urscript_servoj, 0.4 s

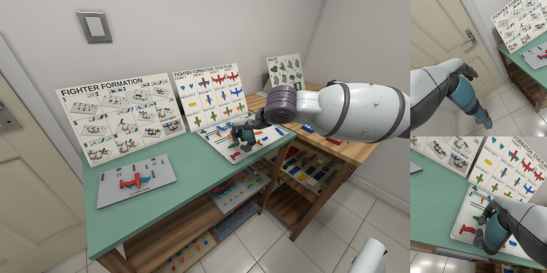R joints 147 95 -113 133 60 -67 54, 577 -441 40, -3 1 -100, 99 -17 -3, 3, tips 24 42 133, 27 75 135, 9 54 92. L joints 120 86 -54 137 83 -87 51, 541 345 244, 0 0 -100, -100 0 0, 119, tips 22 14 152, 30 -130 154, 6 -130 154. Torso joints 281. Base. Head -34 36. Camera 250 -49 446, 68 -45 -58, -55 -83 0
servoj([2.5594, 1.6510, -1.9703, 2.3145, 1.0429, -1.1623, 0.9420]) # right
rq_move(249) # right
set_thumb([0.024, 0.042, 0.133]) # right
set_index([0.027, 0.075, 0.135]) # right
set_middle([0.009, 0.054, 0.092]) # right
servoj([2.0956, 1.4964, -0.9477, 2.3977, 1.4442, -1.5221, 0.8886]) # left
rq_move(0) # left
set_thumb([0.022, 0.014, 0.152]) # left
set_index([0.030, -0.130, 0.154]) # left
set_middle([0.006, -0.130, 0.154]) # left
set_torso([0.281])
set_base([0.000, 0.000, 0.0000])
set_head([-0.5873, 0.6234])

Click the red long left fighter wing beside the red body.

servoj([2.5406, 1.6522, -1.9784, 2.3132, 1.0172, -1.1438, 0.9525]) # right
set_thumb([0.024, 0.041, 0.133]) # right
set_index([0.026, 0.075, 0.135]) # right
set_middle([0.009, 0.054, 0.093]) # right
servoj([2.0959, 1.4962, -0.9476, 2.3981, 1.4439, -1.5233, 0.8887]) # left
set_base([0.000, 0.000, 0.0001])
set_head([-0.5847, 0.6237])
